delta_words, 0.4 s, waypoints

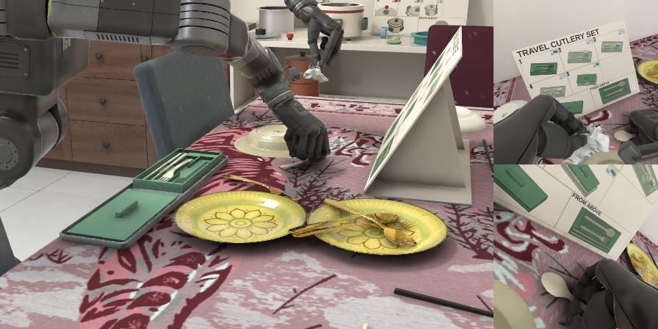R 124 443 1316, 0 100 0, 82 0 -58, 0, tips 18 36 106, 19 55 108, 6 44 65, -10 42 58, -22 41 52. L 167 259 1482, -14 90 -41, -94 0 33, 0, tips 19 -41 125, 25 -52 126, 6 -43 124, -11 -43 56, -22 -42 51. Base. Camera 1197, 0 32 95, 100 1 0

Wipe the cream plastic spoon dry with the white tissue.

R up 19 near 1 tipaway 0 open 1t500504498i500497498m500500500r500500501l501499500 L right 0 tipaway 0t497489497i497509497m500501500r501499500l500500500 B500500500
